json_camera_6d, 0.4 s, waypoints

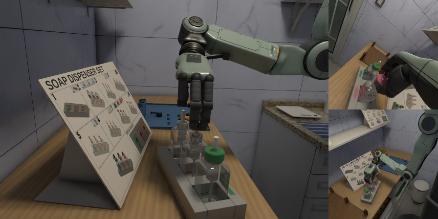R 76 25 532, -6 100 5, -6 5 -100, 32, tips 20 30 148, 31 81 150, 8 82 149, -14 51 68. Base. Camera 341, 4 -96 -28
{"arm": {"position": [0.076, 0.025, 0.532], "rotation": [0.997, 0.064, -0.053, -0.057, 0.048, -0.997], "gripper": 0.032, "thumb": [0.020, 0.030, 0.148], "index": [0.031, 0.081, 0.150], "middle": [0.008, 0.082, 0.149], "ring": [-0.014, 0.051, 0.068]}, "base": [0.000, 0.000, 0.000]}

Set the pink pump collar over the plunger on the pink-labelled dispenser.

{"arm": {"position": [0.076, 0.027, 0.534], "rotation": [0.996, 0.070, -0.048, -0.066, 0.282, -0.957], "gripper": 0.017, "thumb": [0.020, 0.039, 0.147], "index": [0.030, 0.076, 0.149], "middle": [0.008, 0.078, 0.148], "ring": [-0.014, 0.051, 0.067]}, "base": [0.000, 0.000, 0.000]}
